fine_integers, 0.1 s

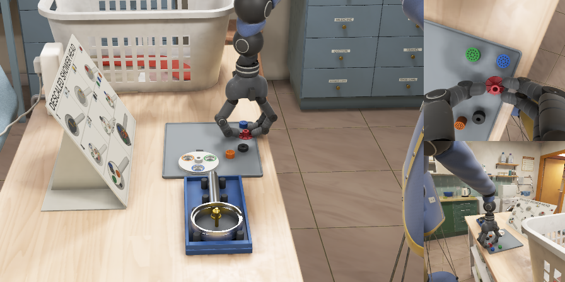R 575 -288 12, 1 0 -100, -87 -48 0, 27, tips 0 -26 159, 15 23 160, -15 23 160. Base. Camera 291 1280 881, 20 -85 -49, -97 -23 0
57462,-28845,1212,-27049,15932,-80,2695,0,-2648,15942,1517,2297,16019,-1517,2298,16015,0,0,0

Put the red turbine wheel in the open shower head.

57461,-28838,1119,-27046,15932,-82,2510,0,-2501,15739,1517,2231,15959,-1517,2198,15914,-1,-2,1
